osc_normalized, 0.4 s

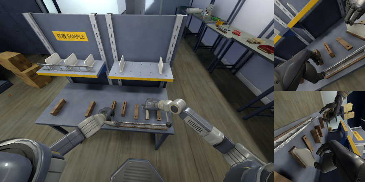R 495 -46 105, 57 9 -82, -5 100 8, 25, tips 15 27 125, 24 67 125, 6 67 125, -10 40 66, -22 39 60. L 382 197 105, 10 0 -100, -100 -2 -10, 30, tips 15 -24 124, 24 -69 125, 6 -69 125, -10 -40 66, -21 -39 60. Base. Camera 111 7 685, 67 6 -74, 8 -100 0

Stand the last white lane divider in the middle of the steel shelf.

[0.038, 0.000, -0.179, 0.000, 0.000, 0.000, 0.82, 0.001, 0.034, 0.000, 0.000, -0.034, 0.001, 0.000, -0.034, 0.000, 0.000, 0.000, 0.000, 0.000, 0.000, 0.000, 0.000, 0.000, 0.000, 0.000, 0.000, 0.000, 0.37, 0.000, 0.000, 0.000, 0.000, 0.000, 0.000, 0.000, 0.000, 0.000, 0.000, 0.000, 0.000, 0.000, 0.000, 0.000, 0.000, 0.000, 0.000]
